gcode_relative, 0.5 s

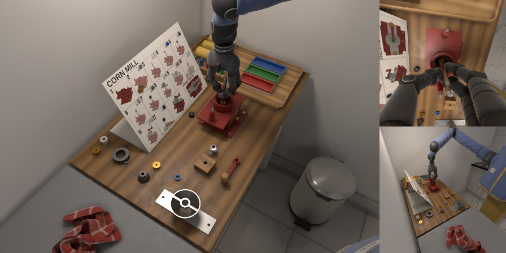R 759 -256 148, -6 -5 -100, -92 -38 7, 0, tips 0 -11 176, 15 12 179, -15 2 175. Base. Camera 221 301 873, 51 -39 -77, -60 -80 0

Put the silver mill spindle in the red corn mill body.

G91 G1 X0.3 Y-0.4 Z-0.8 A0.0 B0.0 C0.0 S23.4
M100 (thumb) 0.0 -16.5 0.4
M100 (index) 0.0 16.1 -0.5
M100 (middle) 0.0 21.8 2.5
